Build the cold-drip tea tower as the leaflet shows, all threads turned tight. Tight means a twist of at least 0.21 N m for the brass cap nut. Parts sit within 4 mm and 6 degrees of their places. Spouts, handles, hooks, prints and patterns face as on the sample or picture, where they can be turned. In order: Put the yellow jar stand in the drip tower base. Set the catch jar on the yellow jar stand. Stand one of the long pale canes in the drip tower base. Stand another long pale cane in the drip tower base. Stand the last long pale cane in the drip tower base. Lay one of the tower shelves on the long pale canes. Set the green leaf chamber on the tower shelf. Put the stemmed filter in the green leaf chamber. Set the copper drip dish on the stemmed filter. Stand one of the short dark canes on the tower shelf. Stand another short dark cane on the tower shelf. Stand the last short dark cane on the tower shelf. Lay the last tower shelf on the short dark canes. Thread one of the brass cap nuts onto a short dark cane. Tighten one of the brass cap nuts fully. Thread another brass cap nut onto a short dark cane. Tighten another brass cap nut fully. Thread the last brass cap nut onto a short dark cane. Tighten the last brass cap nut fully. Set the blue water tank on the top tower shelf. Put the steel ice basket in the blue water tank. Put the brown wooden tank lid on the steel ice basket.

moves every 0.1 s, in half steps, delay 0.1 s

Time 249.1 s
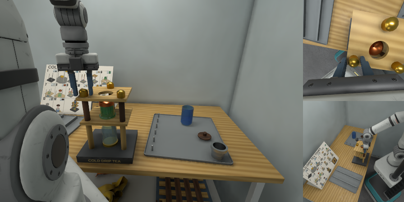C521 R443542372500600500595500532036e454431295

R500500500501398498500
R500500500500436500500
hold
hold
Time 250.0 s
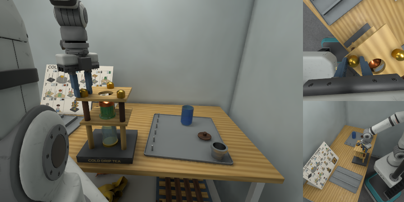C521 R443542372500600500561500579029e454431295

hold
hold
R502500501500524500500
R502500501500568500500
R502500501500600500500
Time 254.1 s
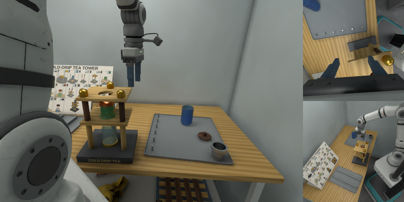C521 R486539396499600500481499402076e463435315

R589536553501486498500
R587536552501486498500
R589538551501486498500
R588540550501486498500
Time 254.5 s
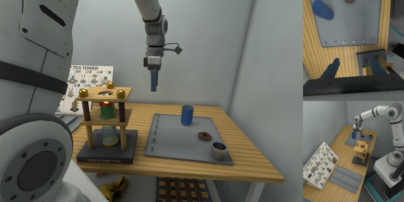C521 R506547407500600500490500400076e472442330

R586542550500488500500
R586544550500488500500
R586546550501486498500
R584546549501486498500
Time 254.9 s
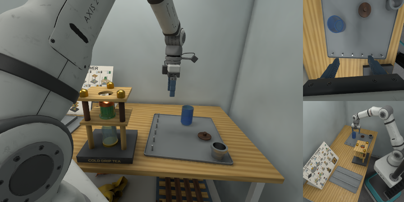C521 R525556417499600499500499400076e484453343

R580550547501486498500
R577552544503488499500
R563550536503490499500
R547544528500492500500
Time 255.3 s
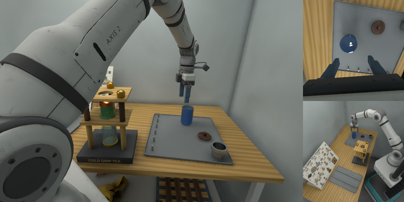C521 R542567427500600500510500400076e496468354

R527534518500494500500
R513526510501496498500
R506512502
hold
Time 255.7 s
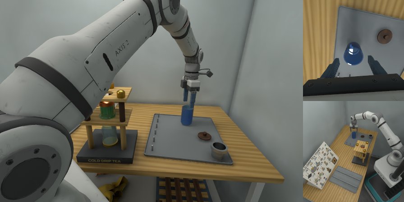C521 R548574430500600499514499401076e501478359

hold
hold
hold
R500512500500498500500
R500526500
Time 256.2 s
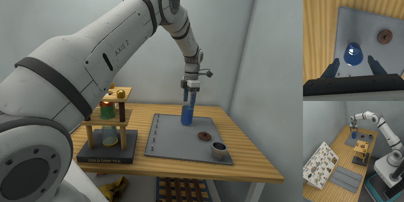C521 R548574430500600500514500401076e501478359

R500538500
R498538499
R498532499
R499522502
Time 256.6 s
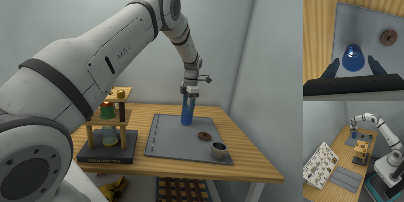C521 R548582430500600500515499401076e502481361

R500512500
hold
hold
hold
R500500500500500500460
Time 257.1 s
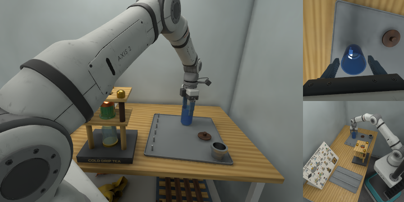C521 R548584430500600500515500401076e502482361

R500500500500500500460
R500500500502500501460
R500498500502500501460
R500498500500500500460
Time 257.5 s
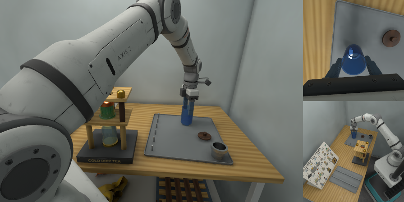C521 R548585430500600500515500401059e502482361

R500498500500500500490
R498496499500500500490
R500482500500500500490
R500464500
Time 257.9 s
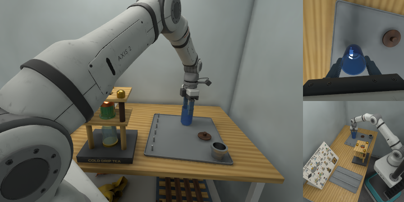C521 R548584430500600500515500401059e502482361

R498438499
R495414496
R485402490500498500500
R474402485
